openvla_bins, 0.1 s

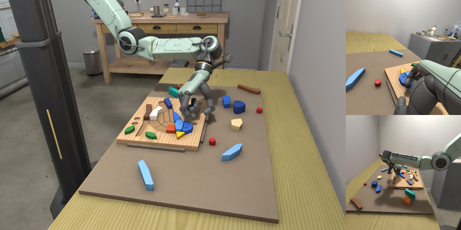R 94 9 932, 23 97 9, -86 25 -44, 19, tips 22 30 129, 23 83 130, 8 53 89, -13 48 79. Base. Camera 509, -4 -88 -47

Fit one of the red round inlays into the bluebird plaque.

136 126 132 127 115 123 41 128 128 128 128 128 128 128 128 128 128 128 128 128 128 128
